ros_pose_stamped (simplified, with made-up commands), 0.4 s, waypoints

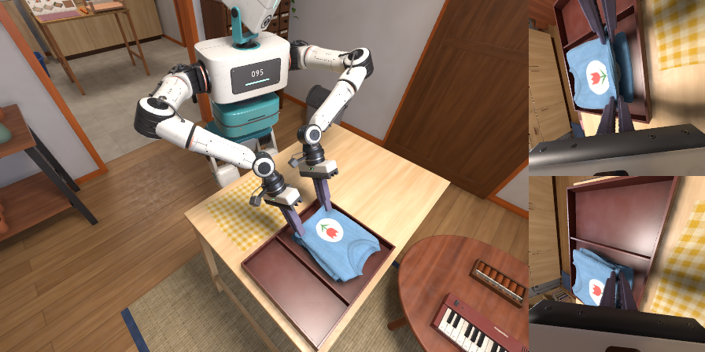R 613 -113 823, 50 23 -84, -82 -18 -54, 7. L 582 24 823, 55 1 -84, -82 -19 -54, 7. Base. Camera 913 -423 1504, -60 36 -72, 51 86 1
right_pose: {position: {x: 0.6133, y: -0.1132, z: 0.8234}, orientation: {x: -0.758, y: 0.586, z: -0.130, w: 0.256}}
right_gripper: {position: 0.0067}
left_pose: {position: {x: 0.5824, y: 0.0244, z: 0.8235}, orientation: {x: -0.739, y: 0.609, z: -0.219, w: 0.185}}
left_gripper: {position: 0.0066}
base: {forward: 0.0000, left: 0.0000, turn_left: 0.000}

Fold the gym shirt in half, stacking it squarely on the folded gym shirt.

right_pose: {position: {x: 0.6035, y: -0.1156, z: 0.8122}, orientation: {x: -0.760, y: 0.588, z: -0.122, w: 0.248}}
right_gripper: {position: 0.0050}
left_pose: {position: {x: 0.5728, y: 0.0222, z: 0.8115}, orientation: {x: -0.741, y: 0.613, z: -0.213, w: 0.175}}
left_gripper: {position: 0.0053}
